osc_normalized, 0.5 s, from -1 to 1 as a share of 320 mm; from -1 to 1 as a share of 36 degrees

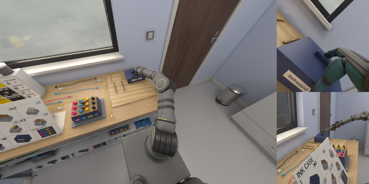R 731 -92 80, 29 0 -96, 96 -1 29, 81, tips 9 -22 98, 19 91 104, 4 90 105. Base. Camera 12 133 711, 60 -21 -78, -33 -94 0

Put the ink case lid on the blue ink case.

[-0.140, 0.001, 0.017, 0.006, 0.157, -0.004, -1.00, 0.000, 0.000, 0.000, -0.009, -0.005, 0.001, 0.000, 0.000, 0.000, 0.000, 0.000, 0.000]
